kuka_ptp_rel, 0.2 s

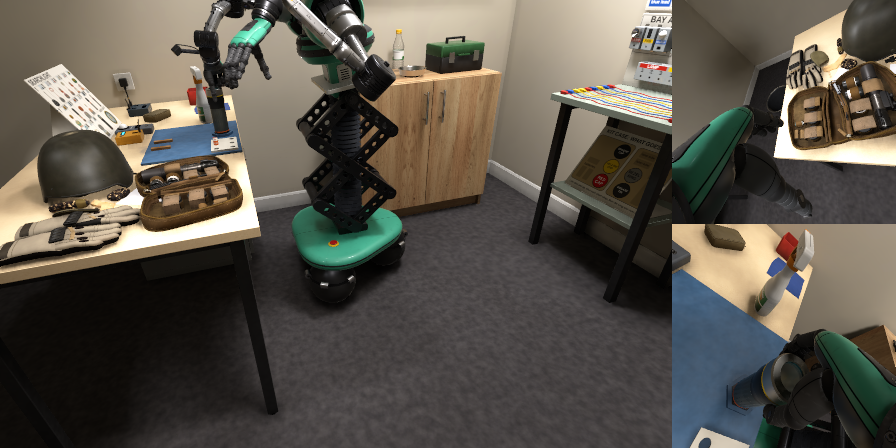R joints 111 1 -112 81 98 -106 167, 458 -7 905, 0 1 -100, -3 -100 -1, 61, tips 15 9 124, 24 86 125, 6 85 125, -10 40 66, -21 39 60. L joints -13 54 57 133 54 -105 33, 346 478 1032, 0 1 -100, -85 -53 -1, 96, tips 15 12 123, 21 -106 124, 4 -106 125, -12 -107 122, -28 -104 102. Torso joints 231. Base. Camera 388 1541 1207, -19 -84 -51, -97 25 -5

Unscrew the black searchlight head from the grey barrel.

R: GRIP(52.4)
R: SET_thumb({thumb_x 0.0, thumb_y 2.7, thumb_z 0.0})
R: SET_index({index_x 0.0, index_y -2.7, index_z 0.1})
R: SET_middle({middle_x 0.0, middle_y -3.2, middle_z 0.0})
